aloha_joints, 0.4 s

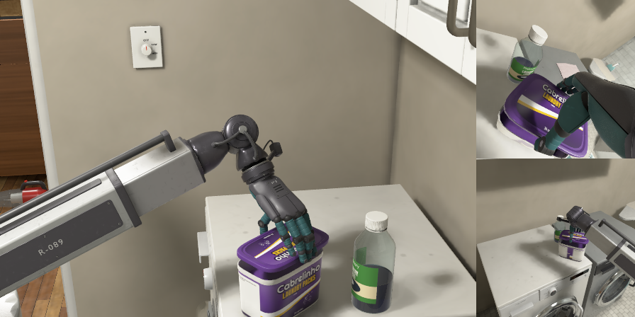R joints -17 109 120 -35 -92 63, 676 91 150, 2 0 -100, 61 -79 1, 93, tips 15 -17 118, 22 106 118, 4 107 121, -12 111 116, -28 99 100. Torso joints 508. Camera 480 -1005 806, 8 92 -39, 99 -10 -2
[-0.302, 1.895, 0.120, -0.606, -1.612, 1.103, 1.00, 0.015, -0.017, 0.118, 0.022, 0.106, 0.118, 0.004, 0.107, 0.121, -0.012, 0.111, 0.116, -0.028, 0.099, 0.100, 0.508]

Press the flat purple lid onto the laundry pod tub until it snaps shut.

[-0.331, 1.858, 0.111, -0.638, -1.581, 1.161, 1.00, 0.014, -0.013, 0.119, 0.021, 0.100, 0.120, 0.004, 0.106, 0.121, -0.012, 0.111, 0.116, -0.028, 0.099, 0.100, 0.508]
